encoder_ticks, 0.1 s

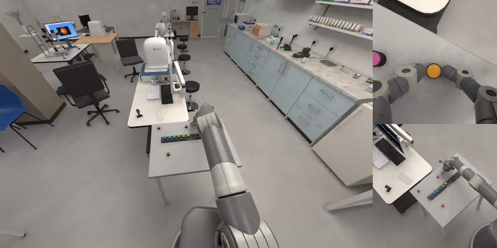R joints -17 76 -23 53 47 41 15, 887 146 29, 41 24 -88, 59 -81 5, 22, tips 0 -25 176, 30 121 160, 0 20 178, -30 125 157. Torso joints 827. Camera 21 163 898, 70 5 -72, 8 -100 0
1859,2915,1786,2654,2578,2515,2224,22,0,-25,176,30,121,160,0,20,178,-30,125,157,827

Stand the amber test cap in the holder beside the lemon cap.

1858,2909,1786,2660,2577,2516,2223,6,0,-24,176,30,124,158,0,16,177,-30,123,158,827
